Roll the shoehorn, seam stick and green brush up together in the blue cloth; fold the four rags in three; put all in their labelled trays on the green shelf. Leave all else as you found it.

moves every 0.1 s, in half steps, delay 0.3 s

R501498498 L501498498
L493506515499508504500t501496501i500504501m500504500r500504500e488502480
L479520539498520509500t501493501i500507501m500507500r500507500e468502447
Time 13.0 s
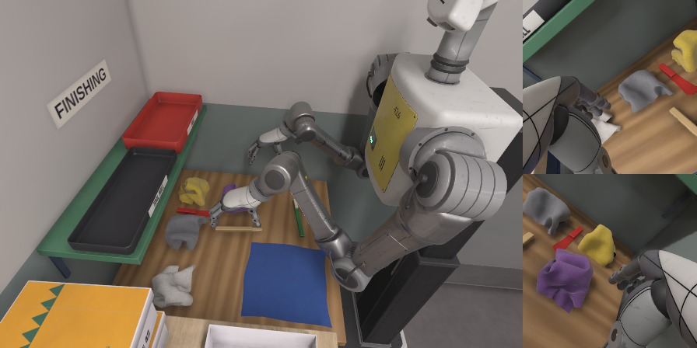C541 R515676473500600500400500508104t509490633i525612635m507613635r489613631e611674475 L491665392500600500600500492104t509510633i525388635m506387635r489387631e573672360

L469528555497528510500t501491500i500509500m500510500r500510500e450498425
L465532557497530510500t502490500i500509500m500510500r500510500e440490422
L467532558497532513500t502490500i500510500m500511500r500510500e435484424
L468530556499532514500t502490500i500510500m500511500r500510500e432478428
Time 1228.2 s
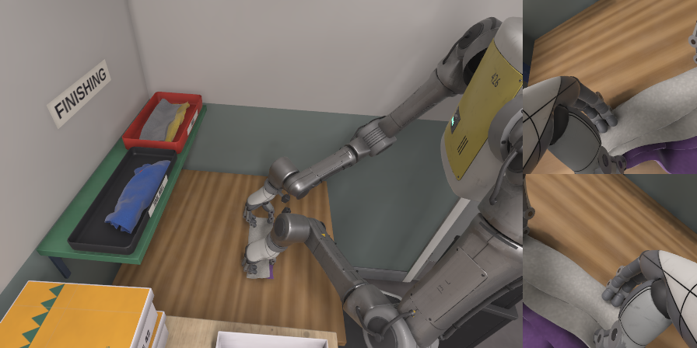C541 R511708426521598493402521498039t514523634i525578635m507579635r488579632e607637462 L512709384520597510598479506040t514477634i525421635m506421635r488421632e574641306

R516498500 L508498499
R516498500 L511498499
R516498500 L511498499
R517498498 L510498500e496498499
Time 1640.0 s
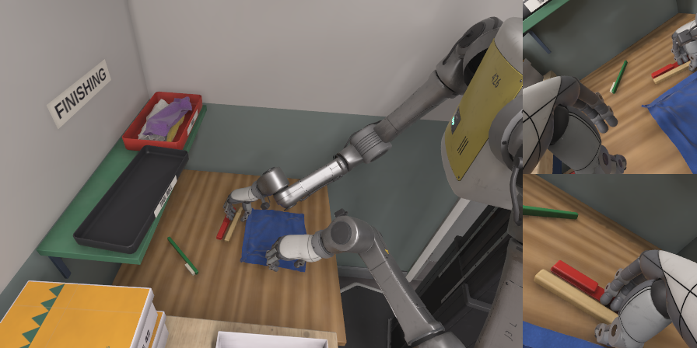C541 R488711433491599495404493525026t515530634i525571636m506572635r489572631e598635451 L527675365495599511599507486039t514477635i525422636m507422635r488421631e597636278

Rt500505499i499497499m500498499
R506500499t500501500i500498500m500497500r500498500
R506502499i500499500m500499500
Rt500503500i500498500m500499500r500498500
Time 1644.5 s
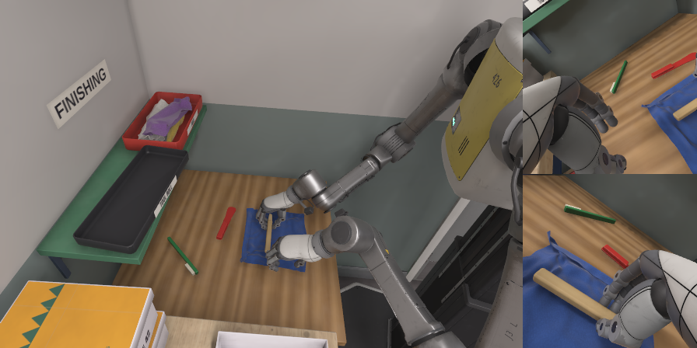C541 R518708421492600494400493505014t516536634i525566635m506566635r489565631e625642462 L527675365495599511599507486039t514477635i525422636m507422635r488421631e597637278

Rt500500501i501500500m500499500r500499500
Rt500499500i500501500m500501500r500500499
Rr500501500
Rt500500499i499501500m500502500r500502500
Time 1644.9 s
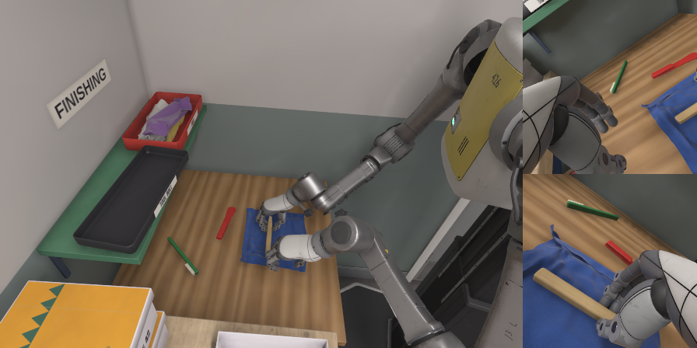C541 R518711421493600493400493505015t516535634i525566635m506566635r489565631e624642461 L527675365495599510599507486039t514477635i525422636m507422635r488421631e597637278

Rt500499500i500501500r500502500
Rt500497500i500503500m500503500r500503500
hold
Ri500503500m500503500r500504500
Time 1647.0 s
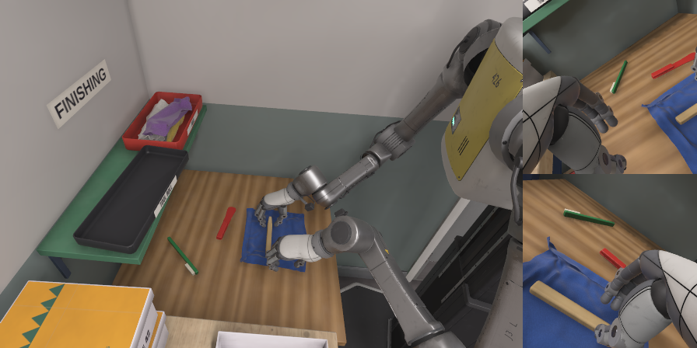C541 R518704421493600493400493505028t515529634i525572635m506573635r489573631e624642464 L527675365495599510599507486039t514477635i525422636m507422635r488421631e597636278

R444488497500508500500e445488479
R447490496500508500500
R448492498499508502500
R448494498500508503500t500499500i500501500m500501500r500501500
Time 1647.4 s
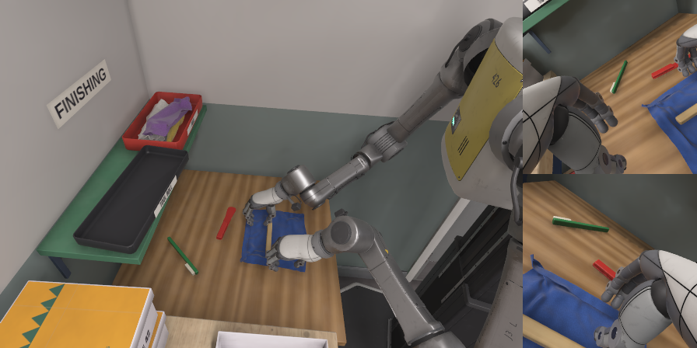C541 R506701420493600494401493509033t515526634i525575635m507576635r489576631e614640459 L527675365495599510599507486039t514477635i525422636m507422635r488421631e597637278

R450498499502506501500
R452500500502506501500
R450502502499506502500
R450506502499506502500
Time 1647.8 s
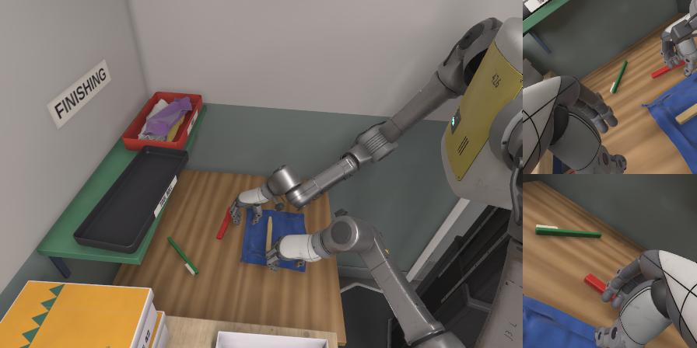C541 R495700420492600494401493515034t515526634i525576635m507576635r489577631e604638454 L527675365495599510599507486039t514477635i525422636m507422635r488421631e597637278

R455508502502506501500
R460510502502506501500
R470512502500506500500
R482512501499506502500
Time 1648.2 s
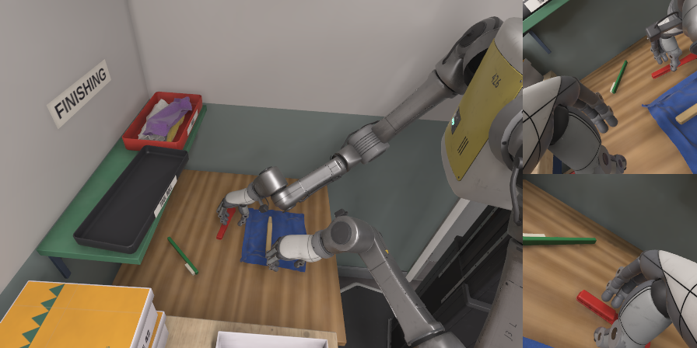C541 R484701419492600494402493519035t514525634i525576635m507577635r489577631e594633448 L527675365495599510599507486039t514477635i525422636m507422635r488421631e597637278

R493516499e480486487
R502520501502502501500e484488495
R503524502e485490493
R502522501e484490488
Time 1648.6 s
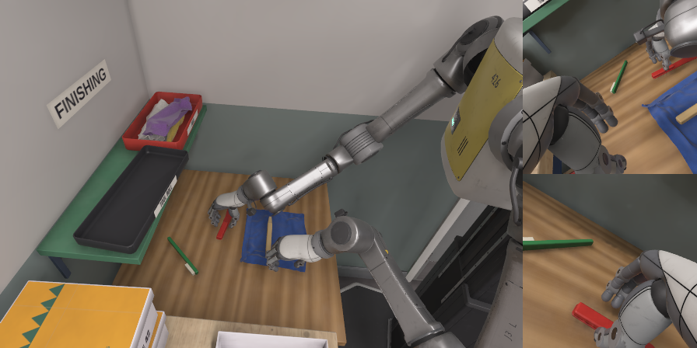C541 R477704420492600494403494523035t514525634i525576635m507577635r489577631e586629441 L527675365495599510599507486039t514477635i525422636m507422635r488421631e597637278

R502518501e486490489
R503514500e489490491
Re492494497
hold
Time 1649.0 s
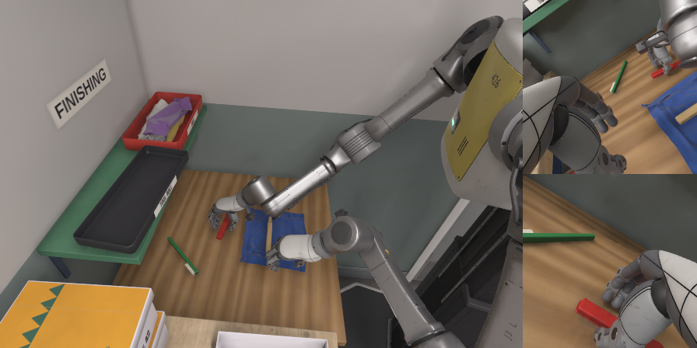C541 R476709420492600495403493524035t514525634i525576635m507577635r489577631e583627440 L527675365495599510599507486039t514477635i525422636m507422635r488421631e597637278

Rt500499501
Rt500500501i500499500m500499500r500499500
Rt501504500i500495500m500495500r500495500
Rt501505500
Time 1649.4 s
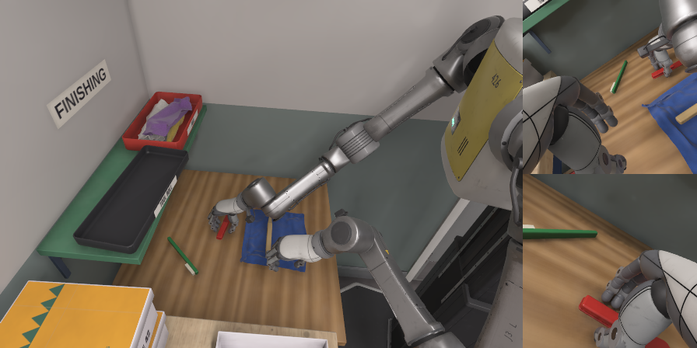C541 R476711419492600495403493524035t514525634i525576635m507577635r489577631e582626439 L527675365495599511599507486039t514477635i525422636m507422635r488421631e597637278

R503500502t501505500i500495500m500495500r500495500
Rt501504500i500495500m500495500r500495500
Rt501504500i500495500m500495500r500495500
Rt501505500i500495500m500495500r500495500
Rt501505500i500495500m500495500r500495500
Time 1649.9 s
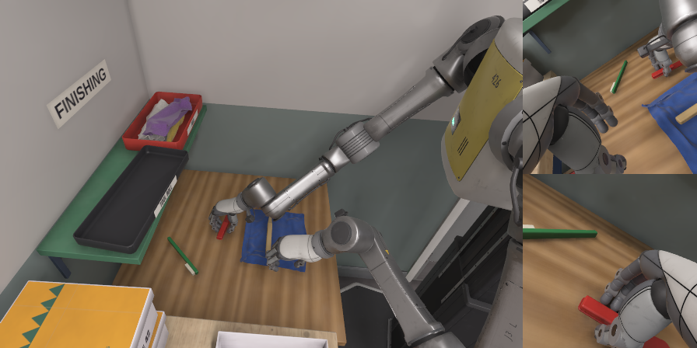C541 R476711419492600495403493524026t515529634i525571635m507571635r489571631e582626439 L527675365495599511599507486039t514477635i525422636m507422635r488421631e597637278

Rt501505500i500495500m500495500r500495500
Rt500503500i500499500m500499500r500494500
Rt501509498i499497499m500499499r500499500
Rt502515495i499494497m500498498r500498499
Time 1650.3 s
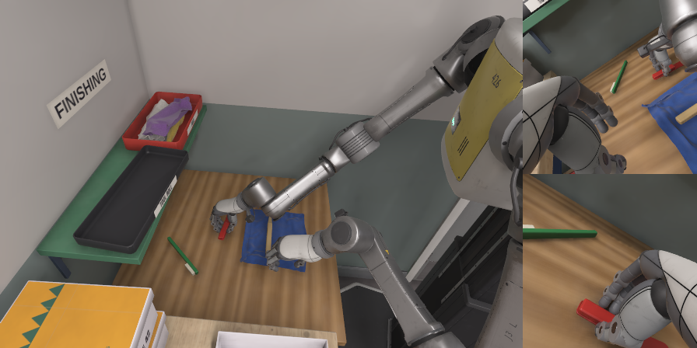C541 R476711419492600495403493524018t515531635i525565636m507565636r489565631e582626439 L527675365495599511599507486039t514477635i525422636m507422635r488421631e597637278

Rt502518494i499493497m500497498r500497499
Rt501516495m500496498r500497499
Rt501515496
Rt501515496
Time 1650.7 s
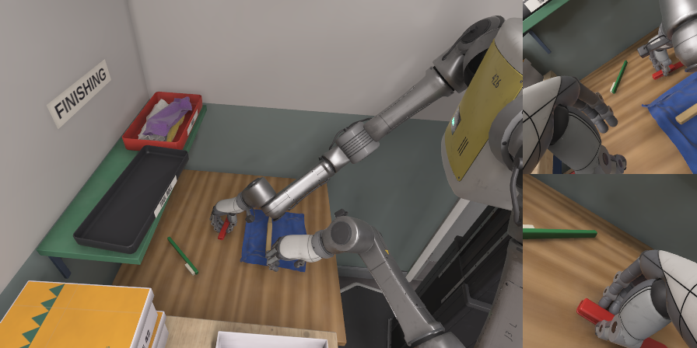C541 R476711420492600495403493524016t516533634i525565635m507565635r489564632e582626439 L527675365495599511599507486039t514477635i525422636m507422635r488421631e597637278

Rt501515496
Rt501515496
Rt501515496
Rt501514496
Rt501514496
Rt501514496
Rt501514496
R504498501t501514496r500496499
R504490501t501514496
R504482501t501514496
R504478501t501515496
R507478501t501515496
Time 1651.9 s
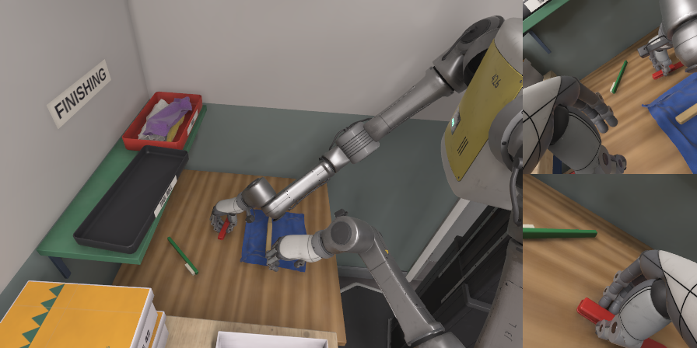C541 R476711420492600495403493524016t516533634i525565635m507565635r489564632e582626439 L527675365495599511599507486039t514477635i525422636m507422635r488421631e597637278

R506478502t501515496
R504478501t501515496
R504486501t501515496m499497499
Rt501515496r500496498
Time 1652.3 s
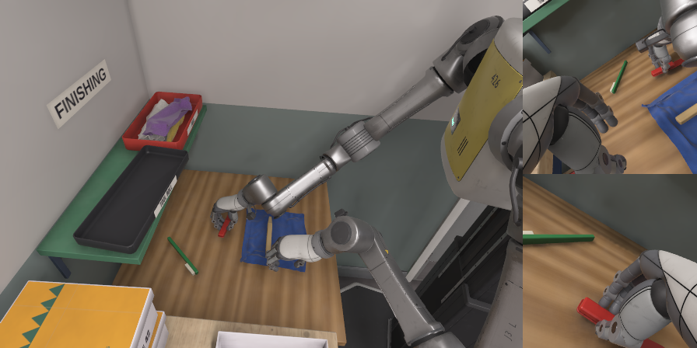C541 R477707420491600495403493524016t516533634i525565635m507565635r489564632e584628443 L527675365495599511599507486039t514477635i525422636m507422635r488421631e597637278

Rt501515496
Rt501515496m500497499
R506496499t501515496r500498499
R521490493500496500500t500515496
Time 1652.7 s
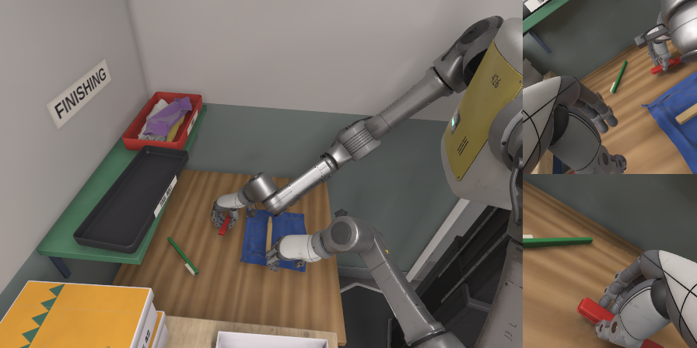C541 R477705420492600495403493524016t516533634i525565635m506565635r489563631e585628445 L527675365495599511599507486039t514477635i525422636m507422635r488421631e597637278

R537484489500494500500t500515496
R547484486499494502500t500515496
R547486486500492500500t500515496
R546490483500492500500t500515496
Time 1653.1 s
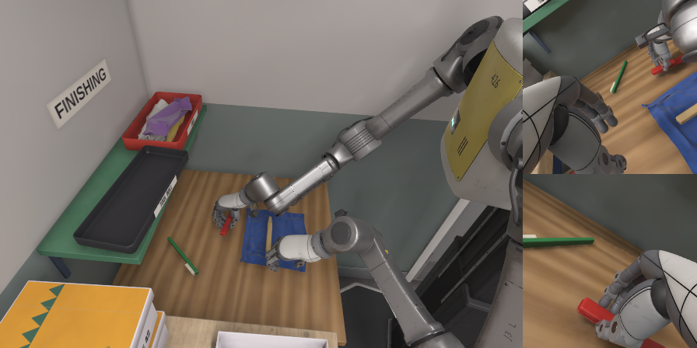C541 R480704419492600495403493522016t516533635i525565635m506565635r488564631e587629446 L527675365495599511599507486039t514477635i525422636m507422635r488421631e597637278

R545492485500492500500t500515496
R542494485498492499500t500515496
R544496486498494499500t500515496e525508520
R545498485498494499500t500515495
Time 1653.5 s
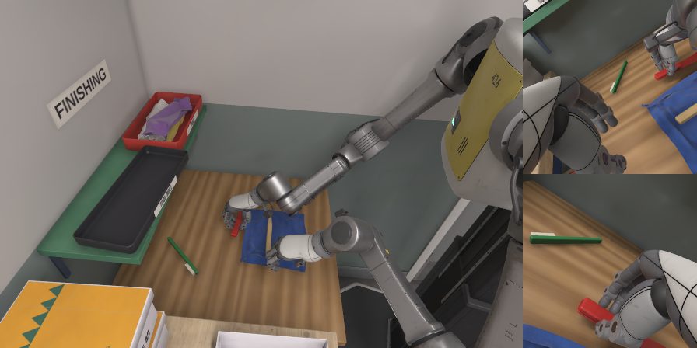C541 R488702416491599495402492518016t516533635i525565635m506565635r488564631e595634451 L527675365495599511599507486039t514477635i525422636m507422635r488421631e597637278

R548502484501494498500t500515495
R549506483501492498500t500515496
R548508482498492499500t500514496
R544510483498494499500t500514496
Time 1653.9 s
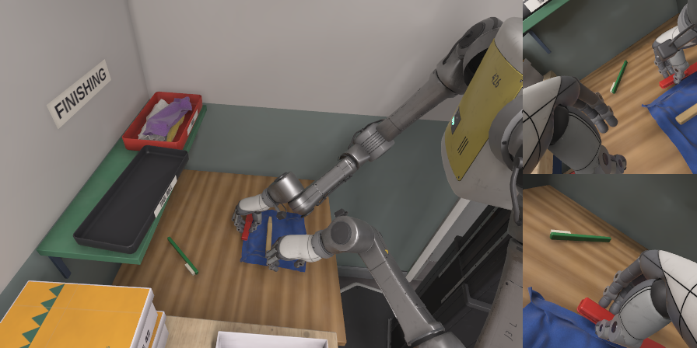C541 R497701412492599494401493513016t516533635i525565635m506565635r488564631e602636455 L527675365495599511599507486039t514477635i525422636m507422635r488421631e597636278

R540512485498494499500t499515496
R531514489500494497500t499515496
R521512493501494498500t499514496
R511514496500496500500t499514496
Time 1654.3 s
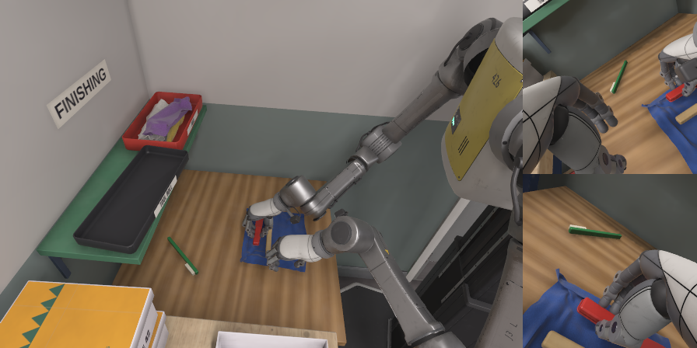C541 R508703408493600494401494508016t516533634i525565635m506565635r488564631e609639456 L527675365495599511599507486039t514477635i525422636m507422635r488421631e597636278

R506514499t499515496
R503512500t499515496
R503510500t499511497i499494498m500498499
Rt500503499i500498500m500499500r500499500
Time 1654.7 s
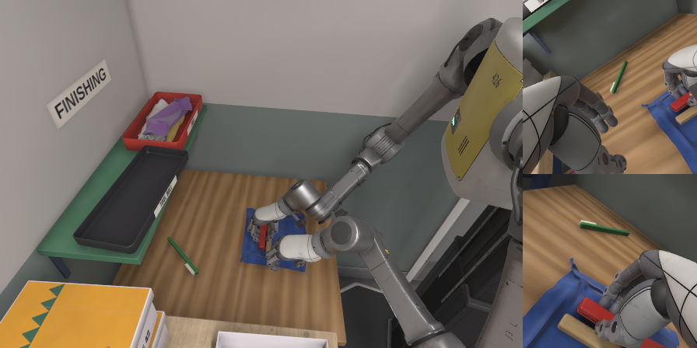C541 R511706407494600494400494504016t516533635i525565635m506565635r488564631e612640456 L527675365495599511599507486039t514477635i525422636m507422635r488421631e597636278

R503504502t500499500i500500499m500501500r500501500
Ri500501500
Rt500499500m500501500r500501500
Ri500501500m500501500r500501500
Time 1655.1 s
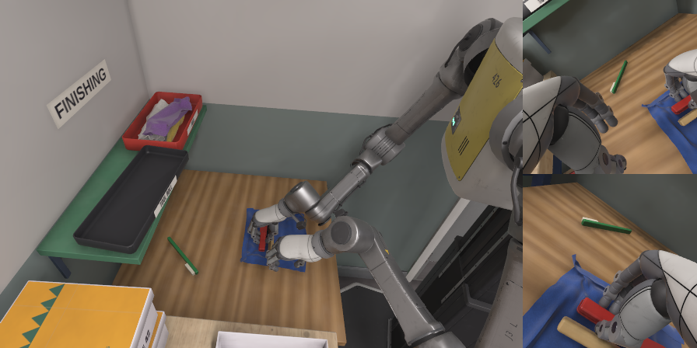C541 R511709407494600493400494504017t516532635i525565636m506565635r488564632e612640455 L527675365495599511599507486039t514477635i525422636m507422635r488421631e597637278

Rt500497500i500503500m500503500r500503500
Rt499495500i500506500m500506500r500507500
Rt499497500r500507500
hold
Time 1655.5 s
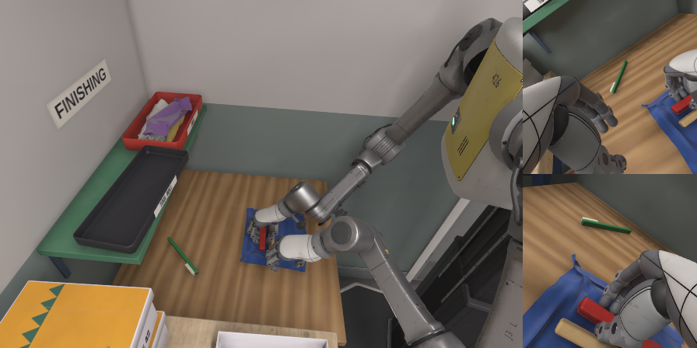C541 R511709407494600493400494504020t515531635i525567635m506567635r488566632e612640455 L527675365495599511599507486039t514477635i525422636m507422635r488421631e597637278

hold
Rt500501500
R502496501i500501500m500501500
R502488501t500500499r500501500
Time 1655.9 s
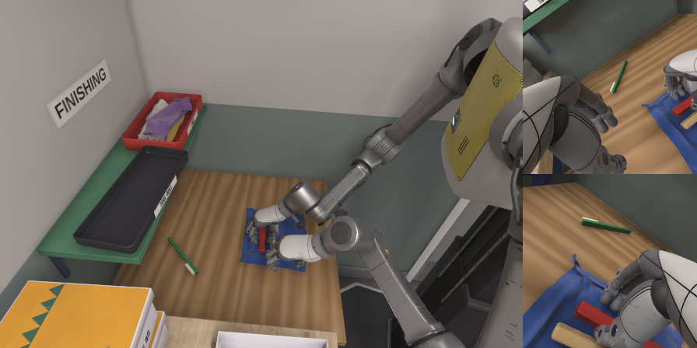C541 R511709407494600493400494504029t515527635i525572635m506573635r488573632e612640455 L527675365495599511599507486039t514477635i525422636m507422635r488421631e597636278

R503476500e492494514
R503464500e491492518
R500458500t500498500i500502500m500502500r500502500e494494518
R498458503t500498500i500503500m500503500r500502500e496496512
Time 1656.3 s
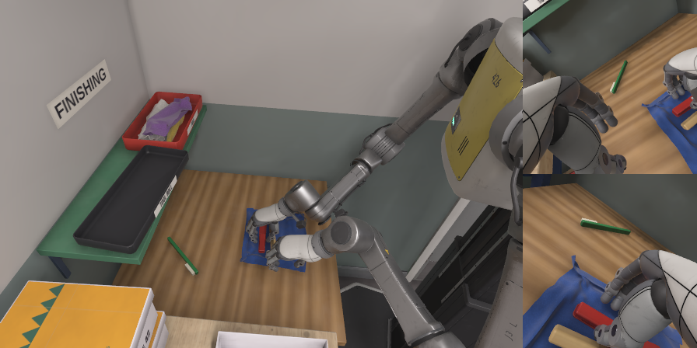C541 R511707407494600493400494504029t515528634i525573635m506573635r488574632e612640456 L527675365495599511599507486039t514477635i525422636m507422635r488421631e597636278

R492460504500502503500e495498506
R484462508501504506500t500499500e490496503
R477464510501504506500e485494503
R470464512501504506500e478490503
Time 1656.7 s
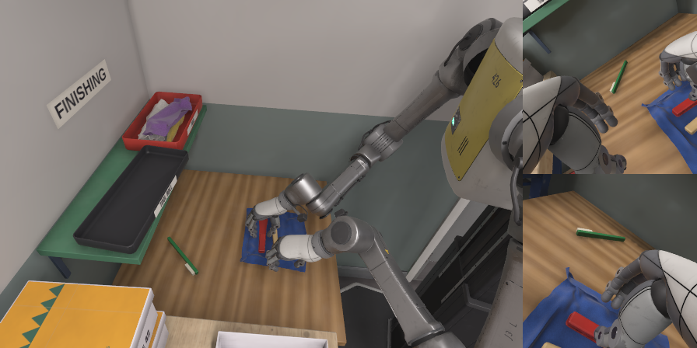C541 R511699407494600493400494505033t515526634i525576635m506576635r488576632e611639459 L527675365495599511599507486039t514477635i525422636m507422635r488421631e597637278

R469466511499504504500
R479476507
R495490503
R503498502502500501500
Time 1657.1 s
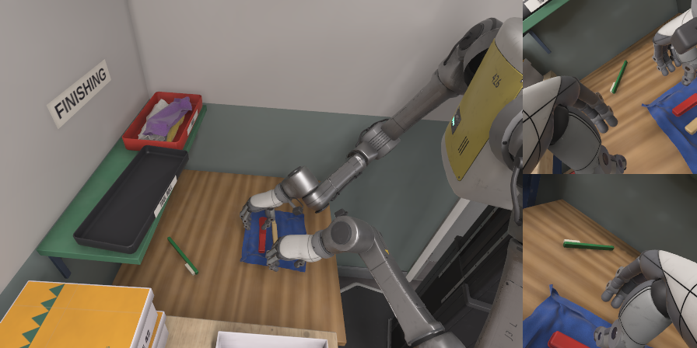C541 R505692409489599494401490508035t515526634i525576635m506576636r488576632e609638460 L527675365495599511599507486039t514477635i525422636m507422635r488421631e597637278

hold
hold
hold
hold
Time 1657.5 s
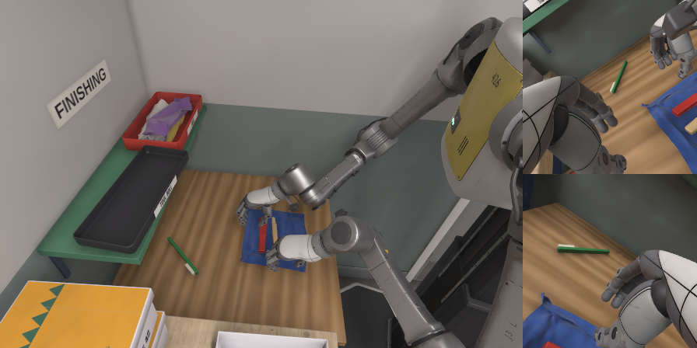C541 R503690410489599494401489508035t515526634i525576635m506576636r488576632e607637460 L527675365495599511599507486039t514477635i525422636m507422635r488421631e597636278

R501498498e506506487
Re518516464
Re528524445
Re531524435
Re522516449
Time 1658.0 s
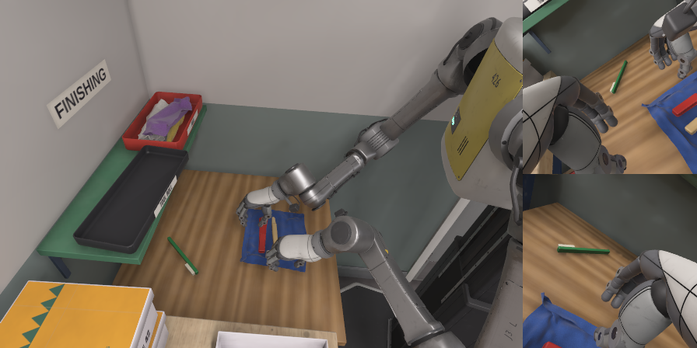C541 R503690410489599494401489508035t515526634i525576635m506576636r488576632e608638459 L527675365495599510599507486039t514477635i525422636m507422635r488421631e597636278

hold
hold
R506500502t500499500r500501500
R518508499t499495500i500504500m500504500r500505500e509502512
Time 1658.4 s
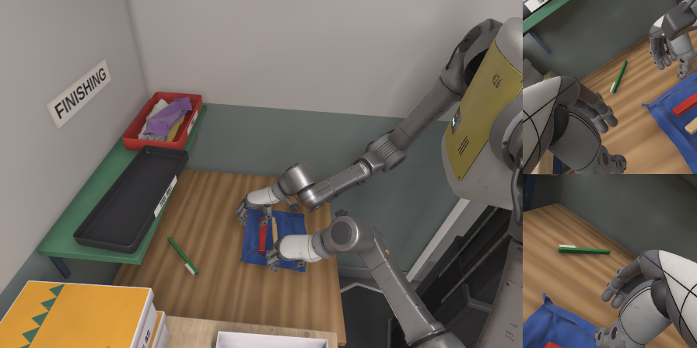C541 R503690410489599494401489508035t515526634i525576635m506576636r488576632e613642448 L527675365495599511599507486039t514477635i525422636m507422635r488421631e597637278

R534516496t499492500i500507500m500507500r500508500e515502522
R539520495t498490500i500510500m500510500r500510500e524504519
R539520495t499492500i500508500m500508500r500508500e526506505
R534522496t499495500i500505500m500505500e526506500
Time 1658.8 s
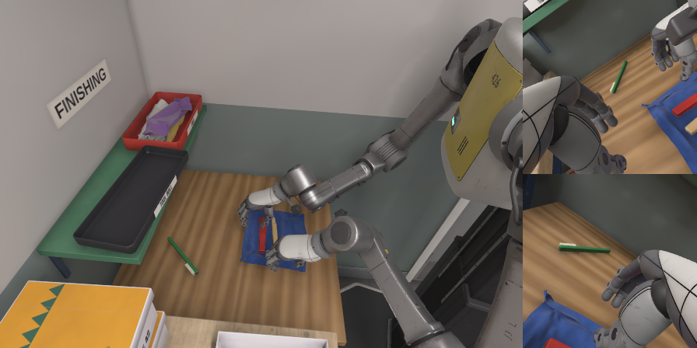C541 R504691410489599494401489508037t514524634i525577635m506577636r488578632e615642449 L527675365495599511599507486039t514477635i525422636m507422635r488421631e597637278

R531522496
R527522495
R524522496
R520522498
